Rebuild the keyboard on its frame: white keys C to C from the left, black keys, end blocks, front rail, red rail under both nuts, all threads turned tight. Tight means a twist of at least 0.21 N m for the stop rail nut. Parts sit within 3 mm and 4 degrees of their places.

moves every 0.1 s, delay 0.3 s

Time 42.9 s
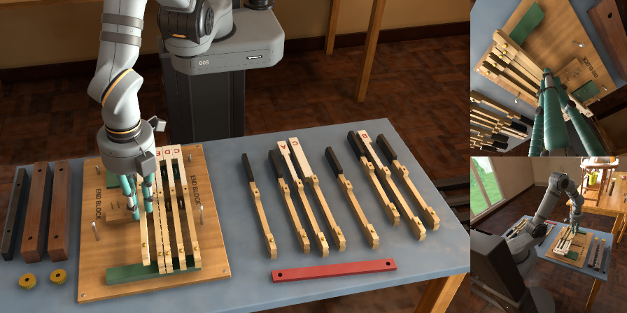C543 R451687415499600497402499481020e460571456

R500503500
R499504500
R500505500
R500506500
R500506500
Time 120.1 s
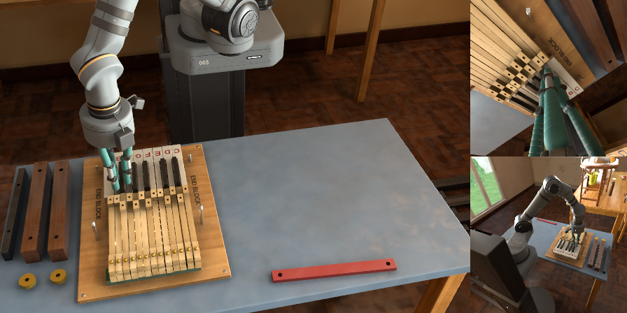C543 R435691439496600501402496480021e464574467

hold
R498490500
R492481499
R478484498499500499500
R464492496499500498530
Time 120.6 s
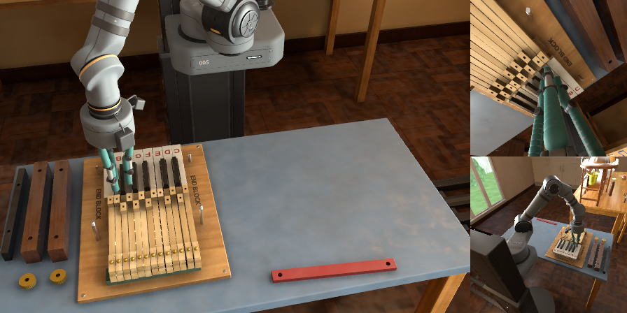C543 R435691439496600501402496481023e464574467

R456498494
R454500494500499499500
R455500495499499499500
R457501495e470516497
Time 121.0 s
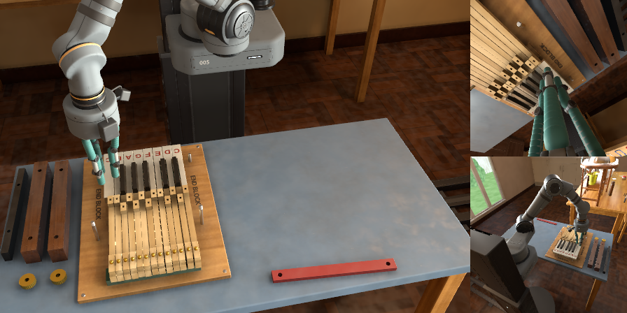C543 R426684438497600500402497481024e459572469

R463506495499500499500
R473511496
R484514498
R494514499
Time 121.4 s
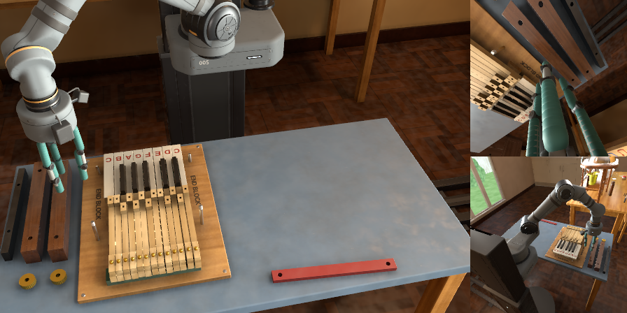C543 R406684435499600500402499480053e444578466

R499509500
hold
hold
hold
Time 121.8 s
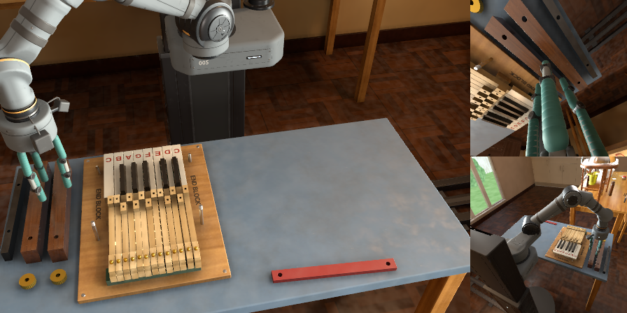C543 R398690434500600500402500480053e437584465

R501506500
R501513500
R501514500
R501511500
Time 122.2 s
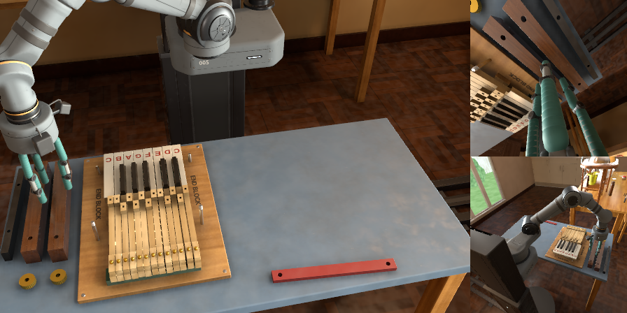C543 R398691434499600500402499480053e437585465

R500505500
hold
hold
R500500500500499501482
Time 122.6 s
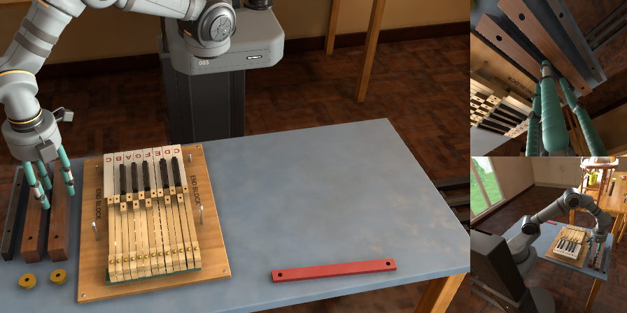C543 R399696434499600500402499480053e436587464

hold
R500500500500500500500
hold
hold
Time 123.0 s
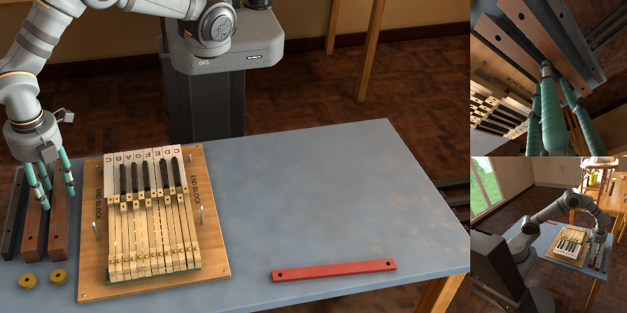C543 R399696434498600500402498479051e436587464

hold
hold
hold
R500488500
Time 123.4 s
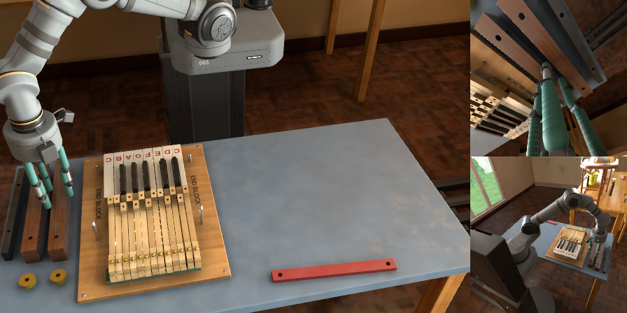C543 R399696434499600500402499479046e436587463

R500474500
R503461500
R507455501
R520462504
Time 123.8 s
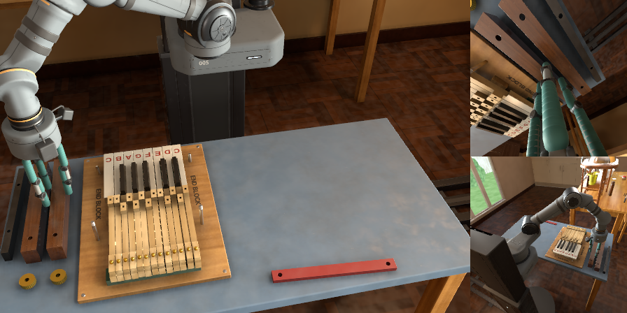C543 R399693434498600500402498479045e436586464

R536472507
R546485509
R550494510
R551499510
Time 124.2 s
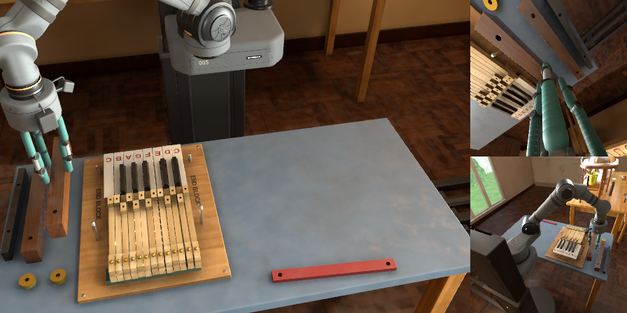C543 R405676436498600499402498479045e443576468

R551500510
R551500510500501499500
R550499510
R550499510
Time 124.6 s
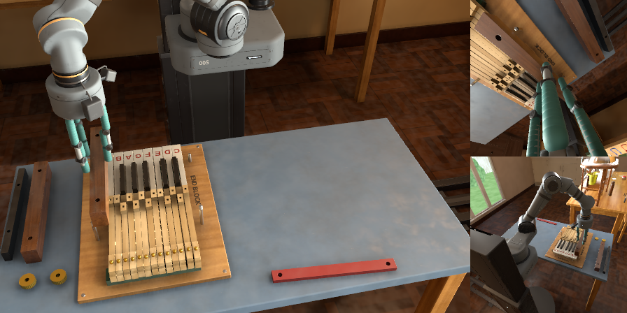C543 R427674440498600499402498479045e460568473

R550499510
R550499510
R549499510
R544500509
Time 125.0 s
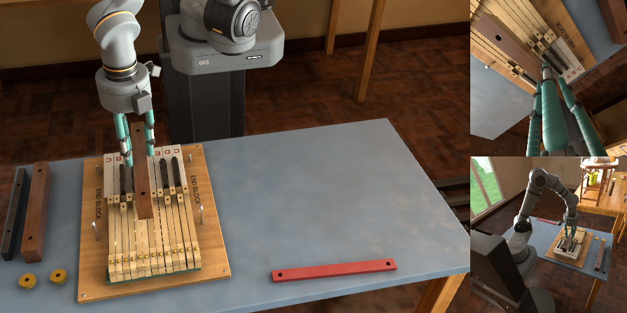C543 R449674444498600498402498480045e476563479

R537502507501500499500
R524507505
R512511503
R504507501
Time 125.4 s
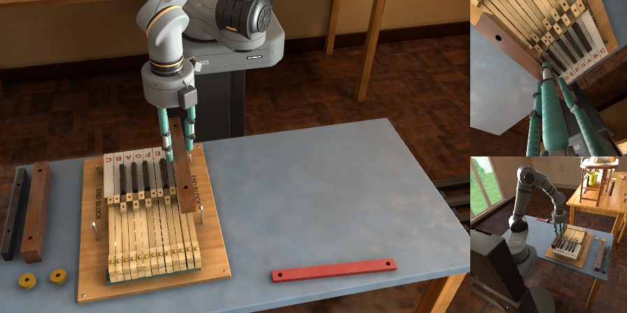C543 R467674448498600498402498480045e490559484

R501502500
hold
hold
hold
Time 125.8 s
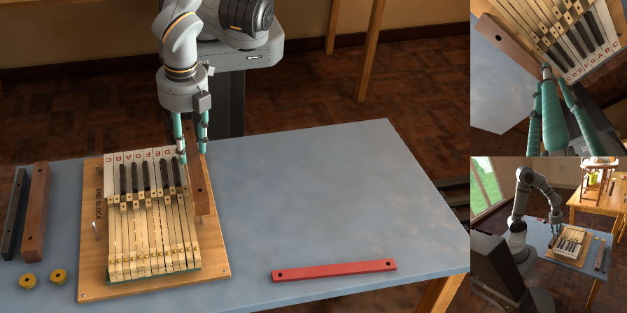C543 R474678449499600499402499481045e493560484

R500500500
R500502500499500501500
R500504500
R500504501
R500504500
R500505500
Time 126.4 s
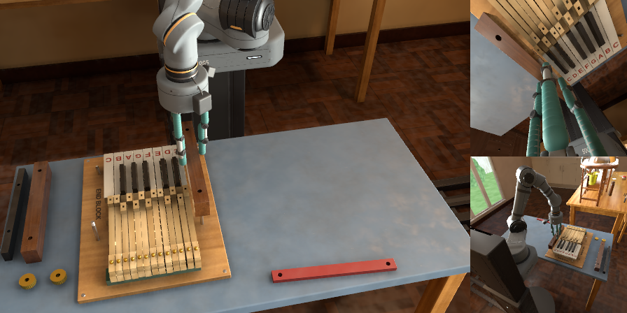C543 R474678449499600499402498481045e493560484

R500505500
R500505500e500504498
R500505500e500506497
R500505500500500500500
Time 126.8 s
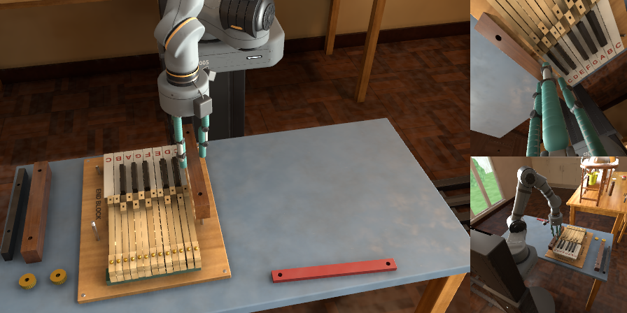C543 R474680449498600499402498480045e492561482

R500505500
R500505500
R500505501
R500505500
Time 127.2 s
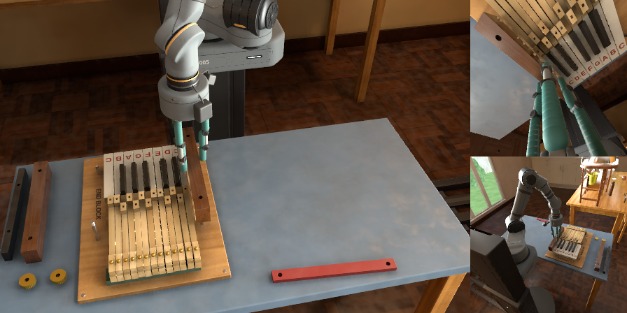C543 R474683449498600499402498481045e492563481

R500505500
R500505500
R500505500
R500504500
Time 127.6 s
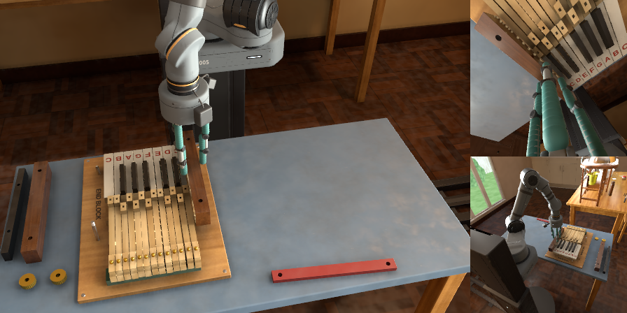C543 R474686449498600499402498481045e491564479

R500504500
R500505500
R500505500
R500505501
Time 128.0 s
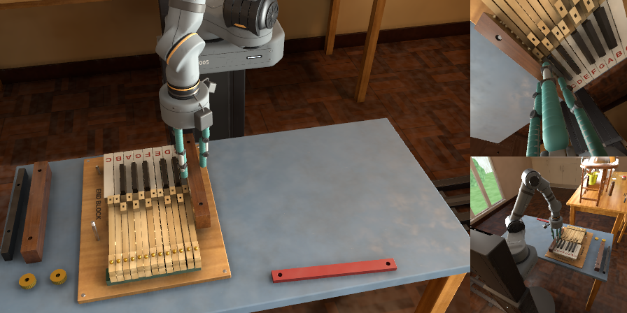C543 R474688449498600499402498481045e490565478

R500505500
R500505500
R500505500
R500505500
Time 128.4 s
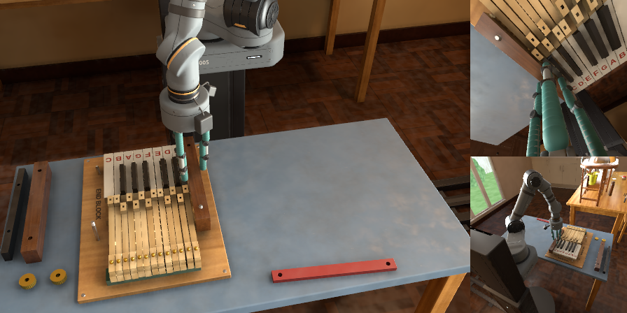C543 R474691449498600499402498480045e489566476

R500504500500500500510
R500502500500500500505
hold
hold
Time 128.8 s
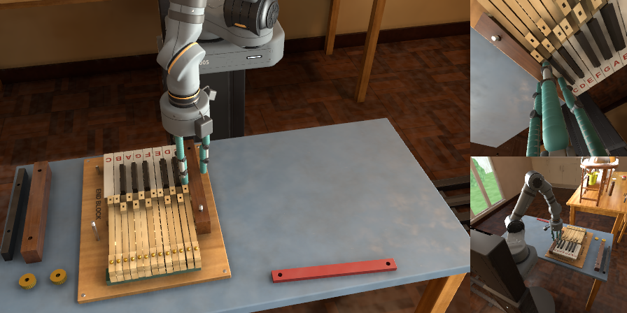C543 R474693449498600499402498481045e488568474

hold
hold
hold
hold
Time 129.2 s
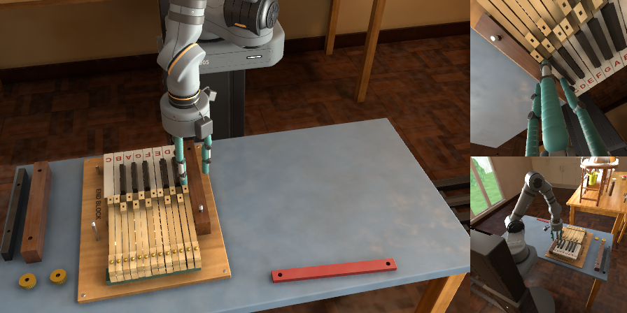C543 R474694449498600499402498481055e488568474

hold
R499488500
R496476499
R480477496
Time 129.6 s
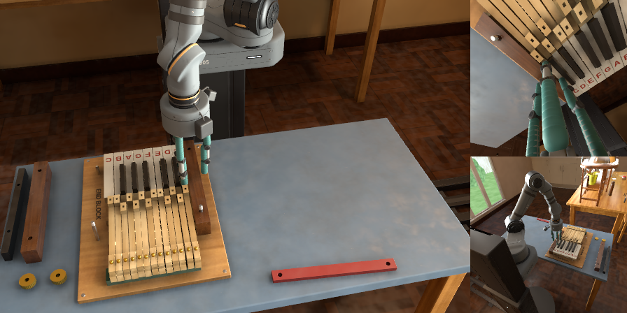C543 R474694449498600499402498481050e488568474

R462485492500500500503
R451494489
R448499489
R448500489
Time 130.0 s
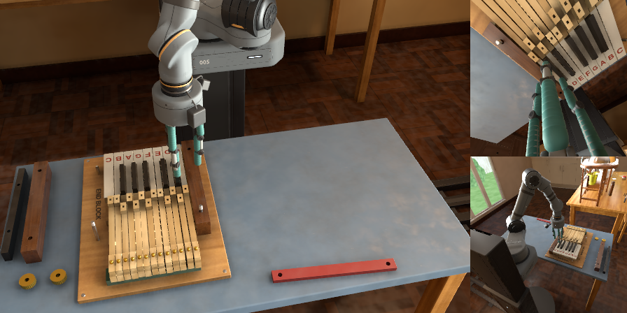C543 R468685448498600498402498480051e488564478

R447500489500500500500
R447500489
R448500489
R449500489
